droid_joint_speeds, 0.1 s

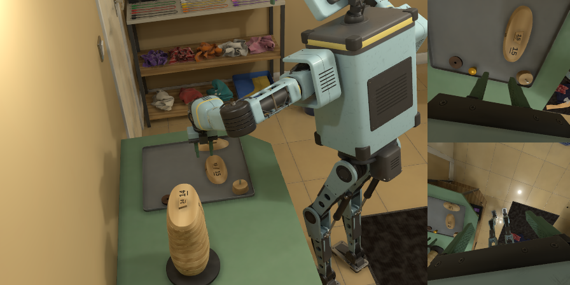R joints 124 15 -78 64 -78 115 -126, 513 -102 551, 0 0 -100, 0 -100 0, 110. L joints 84 101 -94 114 83 -68 -15, 271 543 179, 0 0 -100, -50 -87 0, 42. Torso joints 496. Base. Camera -1004 1352 1395, 66 -44 -61, -60 -79 -8

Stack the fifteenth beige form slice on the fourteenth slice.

[0.00, 0.01, 0.00, 0.01, 0.00, 0.00, 0.01, 0.00, -0.23, -0.57, -0.18, -0.15, -0.31, 0.31, 0.55, 0.62, 0.000, 0.000, 0.000, 0.00]
